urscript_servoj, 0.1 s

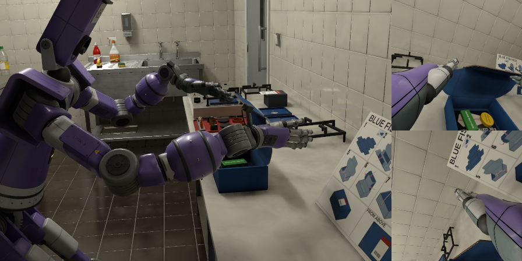R joints 84 36 -35 65 106 -37 58, 735 -171 1095, 27 96 12, 91 -21 -36, 29, tips 56 104 74, 27 143 97, 5 153 102, -18 145 97. L joints 64 46 -10 110 74 -67 51, 564 175 1081, 11 -79 -60, -99 -8 -7, 27, tips 55 -104 74, 26 -141 101, 4 -150 106, -17 -145 97. Torso joints 408. Base. Camera 419 -1331 1420, 7 96 -28, 100 -8 -4
servoj([1.4633, 0.6246, -0.6093, 1.1328, 1.8470, -0.6416, 1.0071]) # right
rq_move(177) # right
set_thumb([0.056, 0.104, 0.074]) # right
set_index([0.027, 0.143, 0.097]) # right
set_middle([0.005, 0.153, 0.102]) # right
set_ring([-0.018, 0.145, 0.097]) # right
servoj([1.1091, 0.7983, -0.1734, 1.9120, 1.2874, -1.1620, 0.8896]) # left
rq_move(184) # left
set_thumb([0.055, -0.104, 0.074]) # left
set_index([0.026, -0.141, 0.101]) # left
set_middle([0.004, -0.150, 0.106]) # left
set_ring([-0.017, -0.145, 0.097]) # left
set_torso([0.408])
set_base([0.000, 0.000, 0.0000])

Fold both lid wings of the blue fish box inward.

servoj([1.4634, 0.6242, -0.6090, 1.1316, 1.8476, -0.6425, 1.0063]) # right
rq_move(176) # right
set_thumb([0.056, 0.105, 0.074]) # right
set_ring([-0.017, 0.144, 0.098]) # right
servoj([1.1115, 0.7529, -0.1478, 1.8253, 1.3176, -1.1306, 0.9453]) # left
rq_move(187) # left
set_index([0.027, -0.143, 0.097]) # left
set_middle([0.004, -0.149, 0.106]) # left
set_ring([-0.018, -0.145, 0.097]) # left
